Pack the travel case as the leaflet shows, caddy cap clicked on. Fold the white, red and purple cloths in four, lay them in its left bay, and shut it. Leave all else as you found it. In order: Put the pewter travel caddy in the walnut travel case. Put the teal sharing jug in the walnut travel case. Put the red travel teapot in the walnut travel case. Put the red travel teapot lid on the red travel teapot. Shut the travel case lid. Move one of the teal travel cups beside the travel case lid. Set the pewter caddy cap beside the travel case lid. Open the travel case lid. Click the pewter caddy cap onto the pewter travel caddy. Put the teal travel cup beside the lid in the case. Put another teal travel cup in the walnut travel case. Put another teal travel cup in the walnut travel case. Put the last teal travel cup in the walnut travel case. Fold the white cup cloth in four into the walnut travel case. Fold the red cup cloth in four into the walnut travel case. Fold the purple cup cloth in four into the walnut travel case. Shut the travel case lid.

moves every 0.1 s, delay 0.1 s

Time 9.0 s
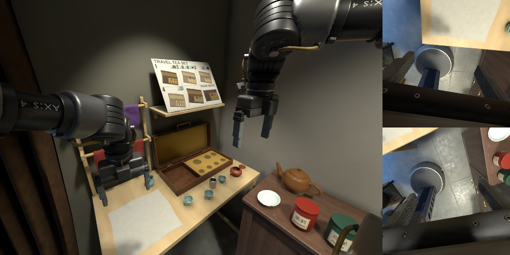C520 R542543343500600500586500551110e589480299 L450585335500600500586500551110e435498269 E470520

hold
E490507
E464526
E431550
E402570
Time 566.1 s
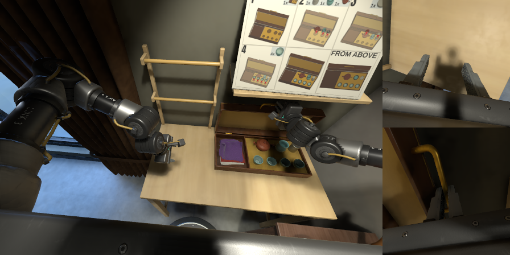C551 R602612378509525596503403525009e647569276 L478648332524592531492534406060e411554333 E505552

R498502481493500500500
R498503481493500500500
R498503481493500500500
R498504481492500500500
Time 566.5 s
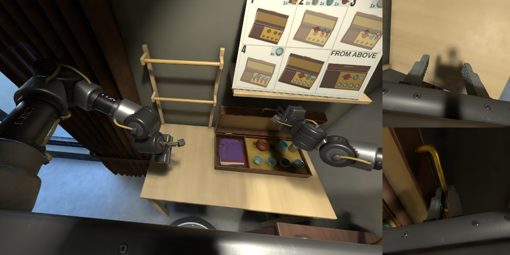C551 R601613370508534594504406534009e649566272 L478648332524592531492534406060e411554334 E505552

R498504481492500500500
R498505481493499500500
R498506482493499500500
R497507482492500500500
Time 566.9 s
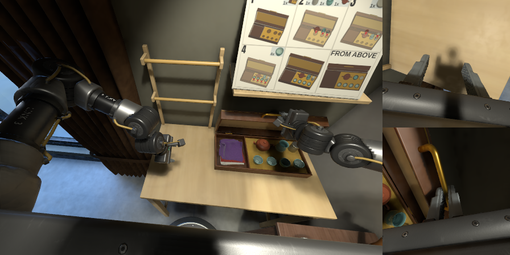C551 R600615362508543590504410543009e652563268 L478648332524592531492534406060e411554334 E505552

R497507483491500500500e502485502
R497508483490500501500
R497508484490499501500
R497509483490499501500
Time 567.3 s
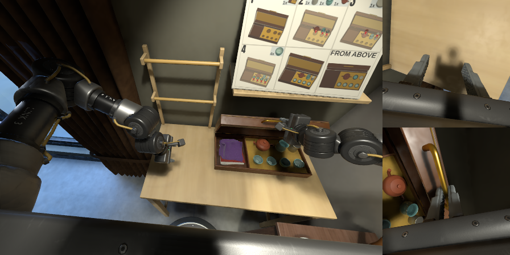C551 R599618355508554584505416553009e653557267 L478648332524592531492534406060e411554334 E505552

R497509483491500500500
R497509484491500500500
R497510485491500501500
R497511484490499501500
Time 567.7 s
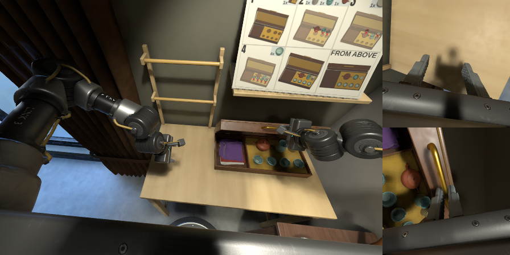C551 R599621348507564577506423564009e652554270 L478648332524592531492534406060e411554334 E505552

R497511484490500501500
R497511485491500501500
R497511485491500501500
R497512485492499501500
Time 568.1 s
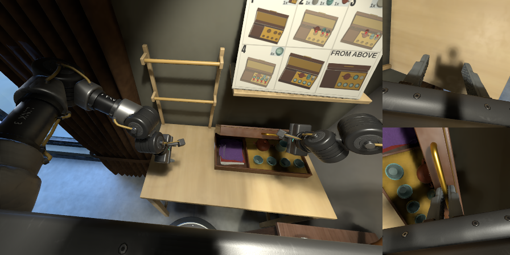C551 R598626341506573568507432573009e651551273 L478648332524592531492534406060e411554334 E505552

R497512486493499501500
R497513486494500501500
R497512487494500501500e498498505
R497513487494500501500
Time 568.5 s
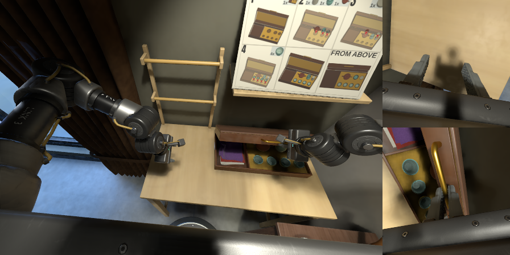C551 R598631335505580560507440579009e650551274 L478648332524592531492534406060e411554334 E505552

R497513488494500501500
R497514487494500501500
R497514488494500501500
R498515488494500501500
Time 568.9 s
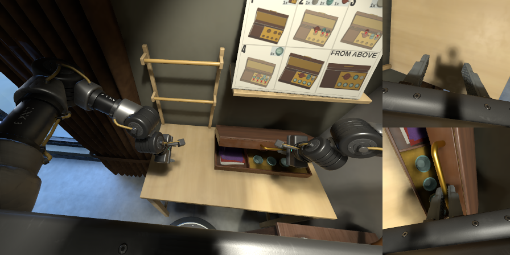C551 R597637330505584553508446584009e649552275 L478648332524592531492534406060e411554334 E505552

R498515489494500501500
R498515490494500501500
R498515490495500501500
R498515490
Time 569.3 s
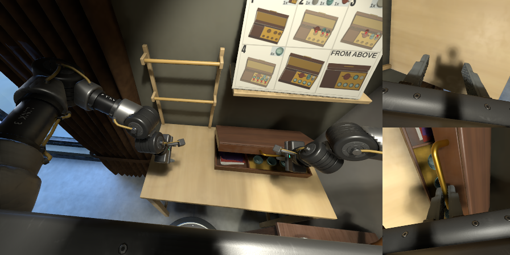C551 R597643325504589546508454588009e649554276 L478648332524592531492534406060e411554334 E505552

R498515491498501500500
R498516491
R498516492499500501500
R498516493499500501500
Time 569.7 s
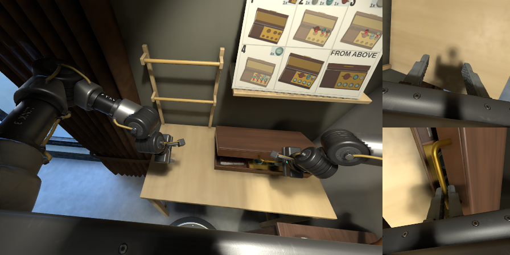C551 R596650321504590543508457590009e648558277 L478648332524592531492534406060e411554334 E505552

R498514494
R498509496
hold
R499499500499500501500
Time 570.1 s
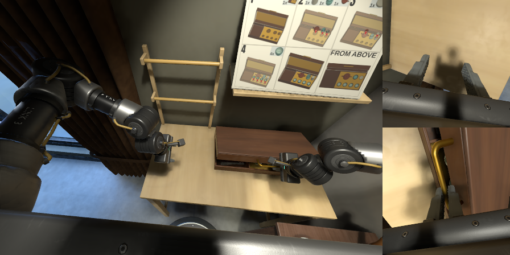C551 R596656319504590542508457590009e648562275 L478648332524592531492534406060e411554334 E505552

Re499496501
hold
R499499500
hold
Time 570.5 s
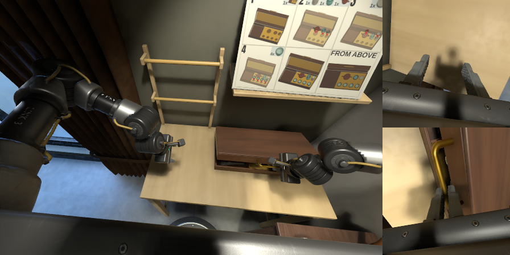C551 R596656319503591541508458591009e648561275 L478648332524592531492534406060e411554334 E505552

R499503499
R498510497
R498515495
R498517495501501500500
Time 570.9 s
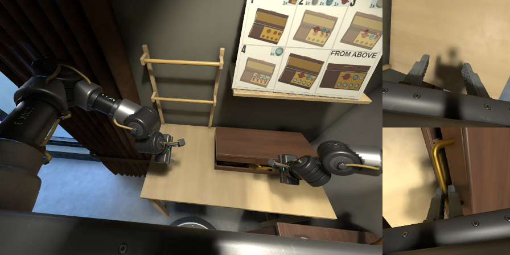C551 R596659318504591542508458591009e648562275 L478648332524592531492534406060e411554334 E505552

R498517496502501500500
R499516496502501500500
R498514497502500501500
R498512498502500501500
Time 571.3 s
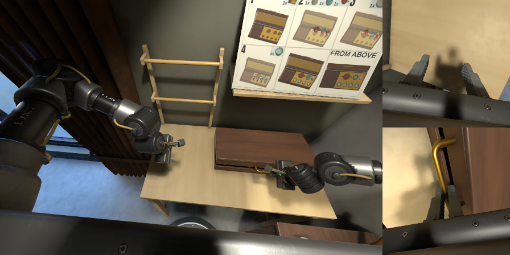C551 R596666316504590544508456589009e648568273 L478648332524592531492534406060e411554334 E505552

R498511499502501501500
R498509499502501501500
R499508499
R499506500501500500500
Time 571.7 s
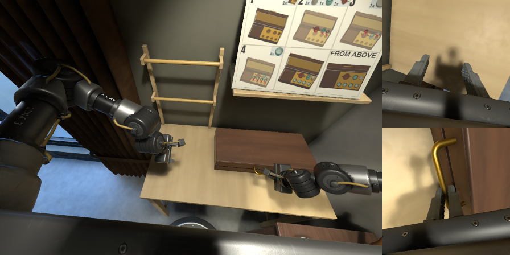C551 R596671315504588547508453588009e649572270 L478648332524592531492534406060e411554334 E505552

R499505500501501500500
R499504500
R499503500501500501500
hold
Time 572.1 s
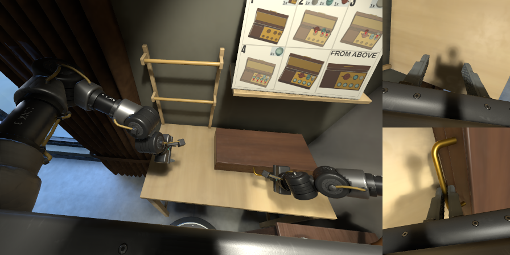C551 R596673315505588548508452587009e648574269 L478648332524592531492534406060e411554334 E505552

hold
hold
R499502500500501501519
hold
hold
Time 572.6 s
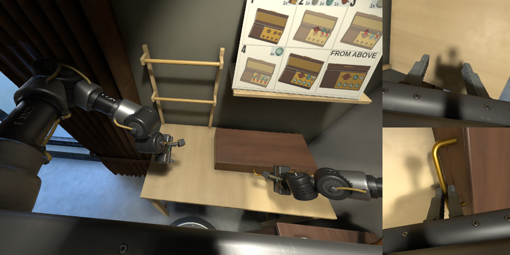C551 R596673315504587549508451587010e649575268 L478648332524592531492534406060e411554334 E505552

R500500500
hold
hold
R500496498e500496502
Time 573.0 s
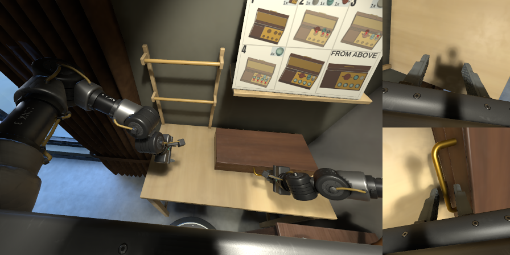C551 R596673315504587548509451587028e649575268 L478648332524592531492534406060e411554334 E505552

R500493497
R499491496
R499491496
R500491496
